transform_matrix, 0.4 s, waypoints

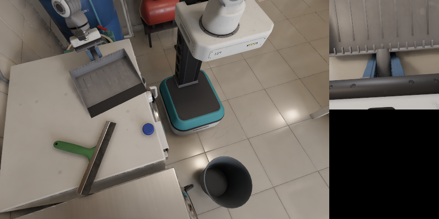R 20 -528 871, 34 7 -94, 21 -98 0, 22. Camera 577 -385 1436, -40 10 -91, 29 96 -2
matrix: 0.917 0.214 0.336 0.020 0.201 -0.977 0.074 -0.528 0.344 -0.001 -0.939 0.871; gripper: 0.022

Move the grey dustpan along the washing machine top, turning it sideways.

matrix: 0.922 0.201 0.330 0.020 0.188 -0.980 0.071 -0.529 0.338 -0.003 -0.941 0.871; gripper: 0.050
